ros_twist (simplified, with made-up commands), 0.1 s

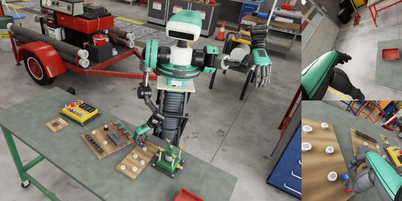R 408 -217 50, 0 0 -100, 24 -97 0, 33, tips 15 22 124, 24 71 126, 6 71 125, -10 40 66, -21 39 59. L 537 288 643, 0 0 -100, -99 -12 0, 96, tips 15 12 123, 21 -106 124, 4 -106 125, -13 -107 122, -28 -104 102. Base. Camera 1498 -176 1103, -83 0 -55, -5 100 7

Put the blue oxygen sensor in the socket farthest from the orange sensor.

right_twist: {linear: {x: -0.008, y: 0.017, z: -0.036}, angular: {x: 0.00, y: 0.00, z: 0.00}}
right_gripper: {position: 0.033}
right_thumb: {thumb_x: 0.000, thumb_y: 0.000, thumb_z: 0.000}
right_index: {index_x: 0.000, index_y: 0.000, index_z: 0.000}
right_middle: {middle_x: 0.000, middle_y: 0.000, middle_z: 0.000}
right_ring: {ring_x: 0.000, ring_y: 0.000, ring_z: 0.000}
right_little: {little_x: 0.000, little_y: 0.000, little_z: 0.000}
left_twist: {linear: {x: 0.000, y: 0.000, z: 0.000}, angular: {x: 0.00, y: 0.00, z: 0.00}}
left_gripper: {position: 0.096}
left_thumb: {thumb_x: 0.000, thumb_y: 0.000, thumb_z: 0.000}
left_index: {index_x: 0.000, index_y: 0.000, index_z: 0.000}
left_middle: {middle_x: 0.000, middle_y: 0.000, middle_z: 0.000}
left_ring: {ring_x: 0.000, ring_y: 0.000, ring_z: 0.000}
left_little: {little_x: 0.000, little_y: 0.000, little_z: 0.000}
cmd_vel: {linear: {x: 0.000, y: 0.000}, angular: {z: 0.00}}
